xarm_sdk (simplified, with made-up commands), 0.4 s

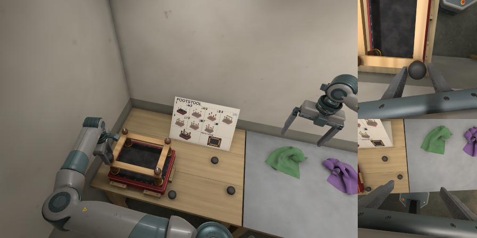R 603 32 516, 0 0 -100, 0 -100 0, 128. L 281 822 253, 0 0 -100, -91 -41 0, 56. Base. Camera -44 301 1176, 59 25 -76, 42 -91 3
right.set_servo_cartesian([602.6, 31.9, 516.0, 179.9, 0.1, 0.0])
right.set_gripper_position(850)
left.set_servo_cartesian([281.2, 822.4, 252.6, 179.7, 0.1, -65.7])
left.set_gripper_position(373)
base.move(0.0, 0.0, 0.0)

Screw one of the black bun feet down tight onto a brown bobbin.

right.set_servo_cartesian([602.6, 31.8, 515.9, 179.9, 0.1, 0.0])
left.set_servo_cartesian([281.1, 822.1, 252.5, 179.9, -0.1, -11.0])
base.move(0.0, -0.1, 0.0)
